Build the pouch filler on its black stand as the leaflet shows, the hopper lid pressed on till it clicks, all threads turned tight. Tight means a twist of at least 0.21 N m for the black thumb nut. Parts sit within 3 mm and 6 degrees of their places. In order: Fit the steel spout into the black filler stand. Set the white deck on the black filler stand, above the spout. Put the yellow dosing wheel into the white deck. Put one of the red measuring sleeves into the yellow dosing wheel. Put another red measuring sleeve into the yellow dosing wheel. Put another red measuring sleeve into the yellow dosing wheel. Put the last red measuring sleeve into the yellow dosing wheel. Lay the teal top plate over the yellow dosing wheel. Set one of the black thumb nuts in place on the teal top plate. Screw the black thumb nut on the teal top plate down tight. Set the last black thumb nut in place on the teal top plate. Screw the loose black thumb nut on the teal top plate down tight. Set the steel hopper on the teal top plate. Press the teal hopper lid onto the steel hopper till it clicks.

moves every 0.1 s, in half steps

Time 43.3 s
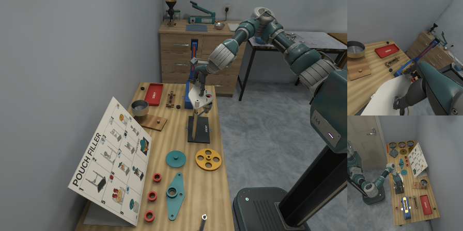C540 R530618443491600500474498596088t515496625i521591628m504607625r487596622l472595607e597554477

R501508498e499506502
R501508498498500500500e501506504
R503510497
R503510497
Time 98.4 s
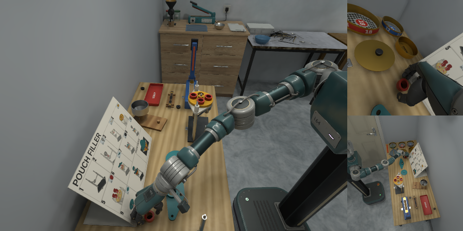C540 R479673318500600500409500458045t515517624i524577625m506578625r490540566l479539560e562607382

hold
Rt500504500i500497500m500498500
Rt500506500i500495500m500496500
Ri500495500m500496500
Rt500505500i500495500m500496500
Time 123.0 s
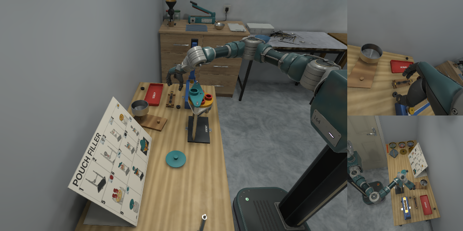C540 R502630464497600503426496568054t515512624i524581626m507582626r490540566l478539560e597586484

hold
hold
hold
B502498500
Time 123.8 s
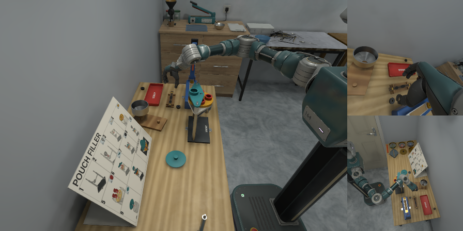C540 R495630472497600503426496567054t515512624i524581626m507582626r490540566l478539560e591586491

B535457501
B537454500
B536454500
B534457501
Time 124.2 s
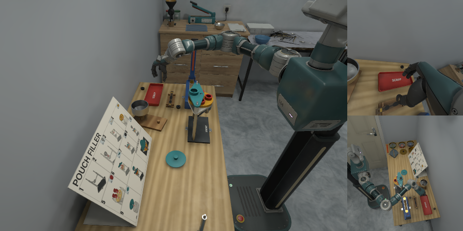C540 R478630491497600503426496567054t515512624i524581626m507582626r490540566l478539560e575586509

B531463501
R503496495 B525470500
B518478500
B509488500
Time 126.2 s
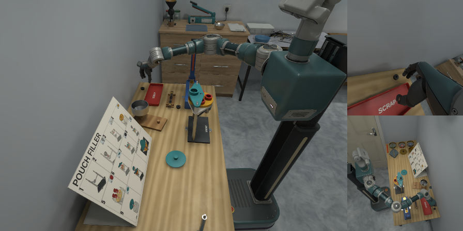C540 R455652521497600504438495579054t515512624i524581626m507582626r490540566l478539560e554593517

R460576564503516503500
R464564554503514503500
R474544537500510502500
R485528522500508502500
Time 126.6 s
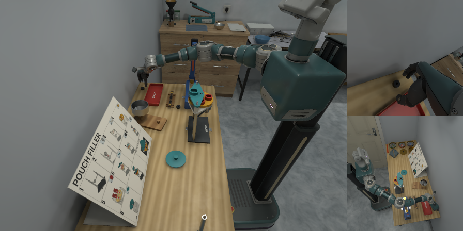C540 R447665531497600505446494584054t515512624i524581626m507582626r490540566l478539560e546599508

R494510510
hold
hold
R503498497
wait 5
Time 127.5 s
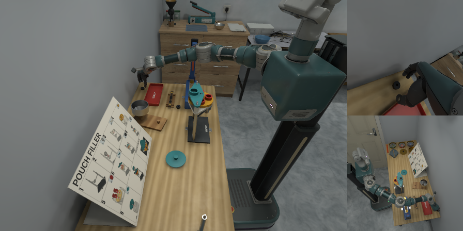C540 R447666532496600506447493584054t515512624i524581626m507582626r490540566l478539560e544600506

R500506500t500505500i500495500m500494500
R498518500
R496534499t500505500i500495500m500494500
R496540499502500500500t500504500i500496500m500496500
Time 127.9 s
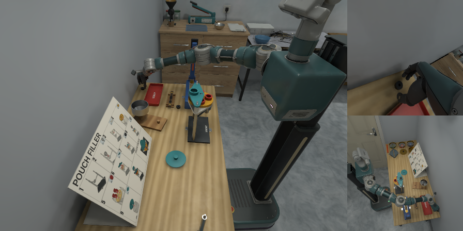C540 R446671533496600506447493584044t515517624i524576626m507575626r490540566l478539560e543602503

R498536499t501500500i500499500m500499500
R502524500t500504499i500497499m500497499l500500499
R504512499t500501500i500499500m500499500l501500500
Rt500503500i500497500m500498500
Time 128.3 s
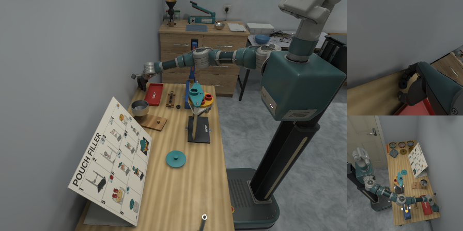C540 R445676533496600506447493584039t515519624i524573625m507573625r490540566l479539559e541606500

R503498497t500507499i500496499m500496499r500500498l500501499
Rt500501500i500501500m500501500r500500501l500501500
Rt500501500i500498500m500498500r500500501
Rt500502501i500497501m500496501l500500501
Ri500495500m500495500
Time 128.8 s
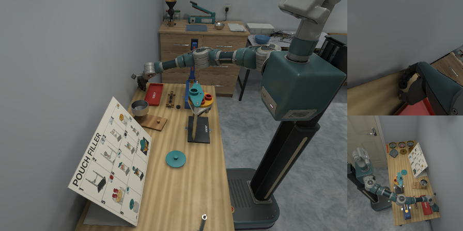C540 R445676533496600506447493584032t515523624i524570625m507570625r490540566l479540559e541606500

Rt500504500i500495500m500495500
Rt500505500i500494500m500494500
Rt500505500i500495500
Rt500501500i500494500m500494500
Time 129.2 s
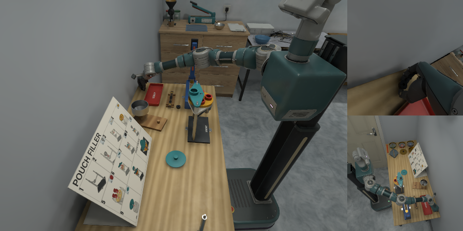C540 R445676533496600506447493584022t515527625i524564626m507564626r490540566l478539560e541606500

Rt500504499i500498499m500498499
Rt501510497i499496498m499496497r500500498l501500498
Rt501516496i499495498m499495497r500500497
R503494497t501516496i499494498l501500497
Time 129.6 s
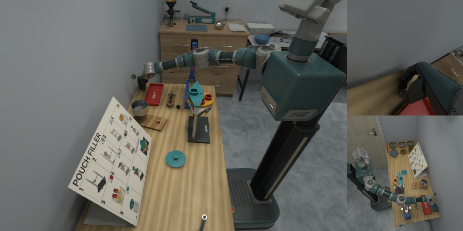C540 R445676533496600506447493584020t515527624i524563625m506563625r490540565l479539558e541606500

R503482497i499493498m500493498r500500497
R505464495t501514496r500500497l501500498
R509438477r500500497l500500498
R515420453r500500497l500500498
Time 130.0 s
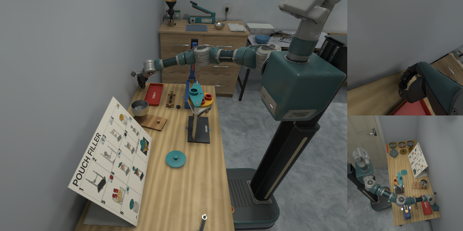C540 R446670531496600506447493584020t515528624i524563625m506563626r490540561l479540555e543602503

R526418421
R535426399r500501497l500501498
R535432386
R537434384
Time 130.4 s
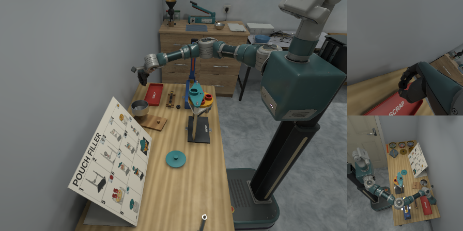C540 R452654513496600507447492584020t515528624i524563625m506563626r490541558l479540553e547595510

R539434383498500500500r500501498l500501498
R543434384
R550436387
R554440387r499501499
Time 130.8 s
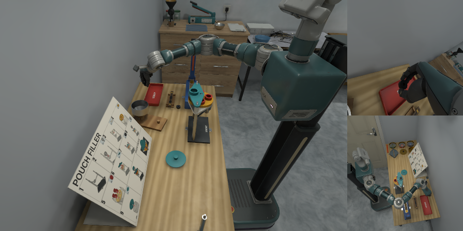C540 R461641489495600506447492584020t515528624i524563625m506563626r490542556l478541551e547591510

R561442390
R566442391
R572444391e479464481
R577448394
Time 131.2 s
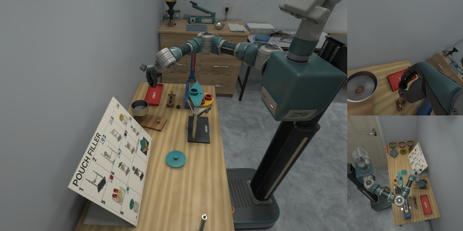C540 R474629468496600506447492584020t515528624i524563625m506563626r490542556l478541551e543586507

R583450397
R588452400498500499500
R589452402e487354456
R589452404e491334440
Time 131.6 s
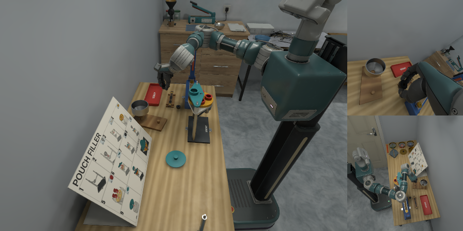C540 R491620448495600506446493584020t515528624i524563625m506563626r490542556l478541551e538572500

R593450403500500498500e498350424
R595454400e503372413
R591454403e515372403
R590456405e531374393
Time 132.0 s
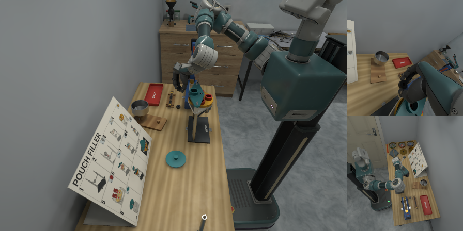C540 R510610429495600506446492584020t515528624i524563625m506563626r490542556l478541551e539543482

R583470411e537392394
R571490422e525434409
R544514452e502478442
R517528479
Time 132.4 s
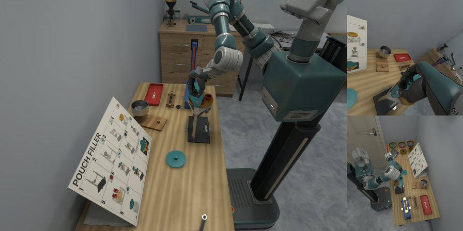C540 R524608415496600507446492584020t515528624i524563625m506563626r490542556l478541551e544528464

R505522495
R503508497
hold
hold
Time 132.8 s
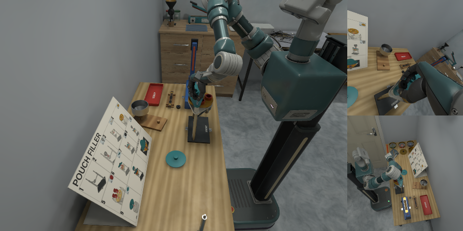C540 R524610414496600506447493584020t515528624i524563625m506563626r490542556l478541551e543529463

hold
R503502497
R507504496
R511504493
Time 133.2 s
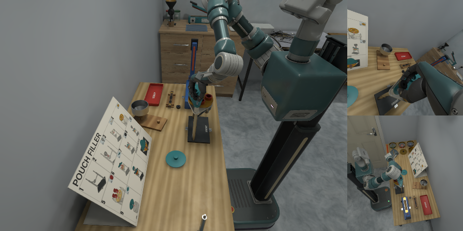C540 R525611414496600506447493584020t515528624i524563625m506563626r490542556l478541551e543529463

R511504493
R509504494
R507504496
R505506497
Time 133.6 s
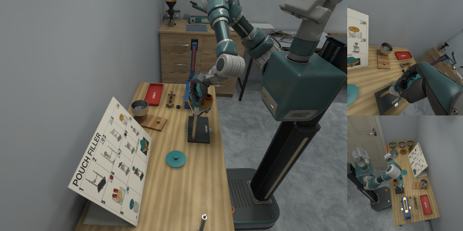C540 R526612413496600506447493584020t515528624i524563625m506563626r490542556l478541551e542529461

R503508497
R503508497
R503508497
R501510498
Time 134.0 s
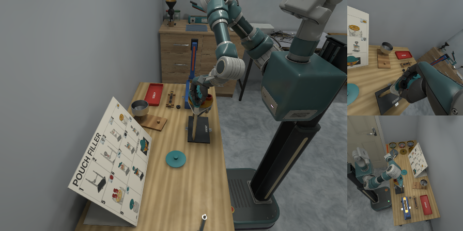C540 R526614413496600506447493584020t515528624i524563625m506563626r490542556l478541551e542530461

R501510498
R501498498
hold
hold
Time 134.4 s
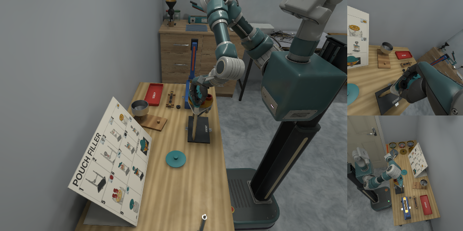C540 R526614413496600506447493584020t515528624i524563625m506563626r490542556l478541551e541530460

hold
R503500497
hold
hold
R504504499
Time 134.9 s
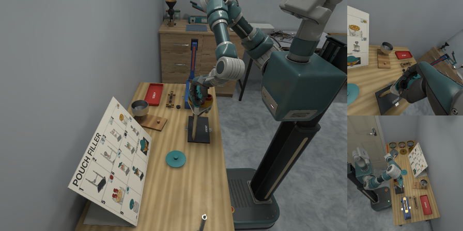C540 R526614413496600506447493584020t515528624i524563625m506563626r490542556l478541551e541530460

R504508499
R502512500502500500500
R501498498500500500500
R503496497500500500500
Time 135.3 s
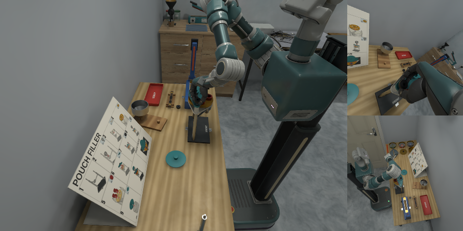C540 R526614413496600506446493584020t515528624i524563625m506563625r490542556l478541551e541530460

R502498500
hold
hold
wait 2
R501498498502500500500
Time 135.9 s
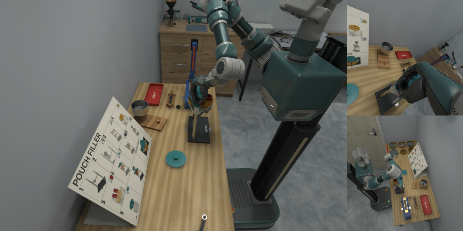C540 R526614413496600506447493584020t515528624i524563625m506563626r490542556l478541551e541530460

R501500498
R501504498
R503508497
R503512497
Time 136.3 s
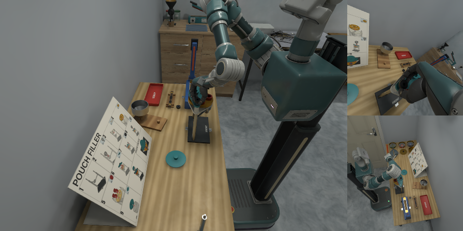C540 R526614413496600507447492584020t515528624i524563625m506563625r490542556l478541551e541530460

R501498498
hold
hold
Ri498493498m500492496r500501500
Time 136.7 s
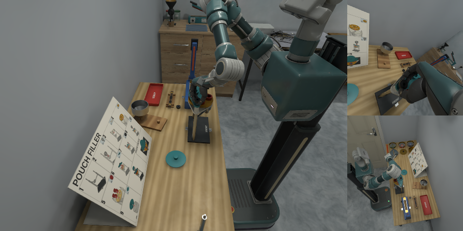C540 R526614413497600507447492584020t515528624i524563625m506563626r490542556l478541551e541530460

R504500499
hold
hold
R501504498500500502500
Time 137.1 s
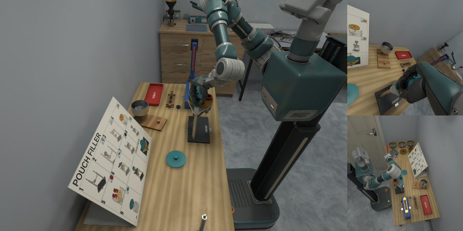C540 R526614413496600507446492584020t515528624i523563625m506563625r490543556l478541551e541530460

R501508498
R502512500
R501498498
Rt500514496m500494498
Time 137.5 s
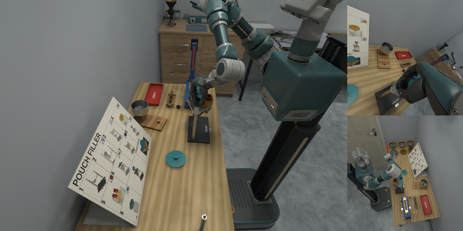C540 R526614413496600507446492584020t515528624i523563625m506562624r490543556l478541551e541530460

R501500498
hold
hold
hold
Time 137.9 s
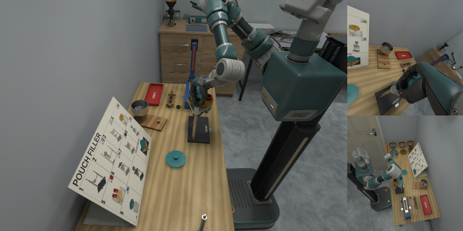C540 R526614413496600507447492584020t515528624i523563625m507563625r490543556l478541551e541530460

R504500499502500500500
R504498499503500497500
R502500500
R501504498
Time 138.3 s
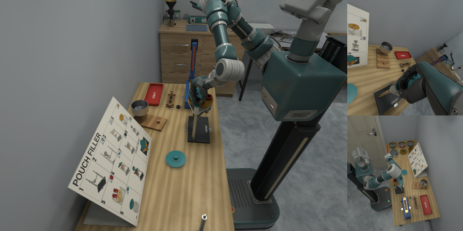C540 R526614413497600509446491584020t515528624i523563625m507563625r490543556l478541551e541530459

R501508498
R501500498
hold
hold
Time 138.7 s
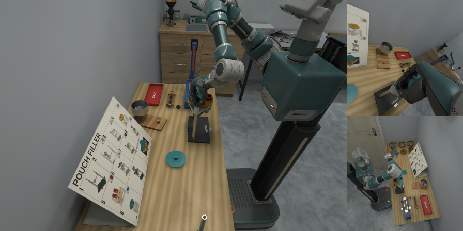C540 R526614413497600509446491584020t515528624i523563625m507563625r490543556l478541551e540531459

hold
hold
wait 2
R501502498
R501506498
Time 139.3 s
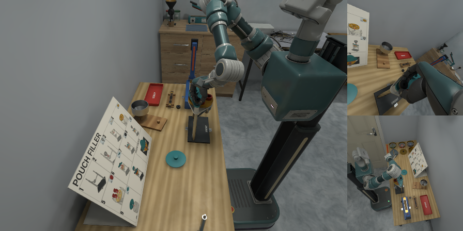C540 R526614413497600509446491584020t515528624i523563625m507563625r490543556l478541551e540531459

R501510498
R501512498
R501498498
hold
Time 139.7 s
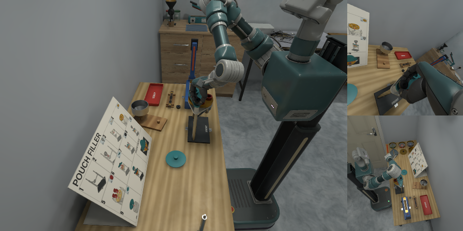C540 R526615413497600509446491584020t515528624i523563625m507563624r490543556l478541551e540531459

hold
R504502499
hold
hold
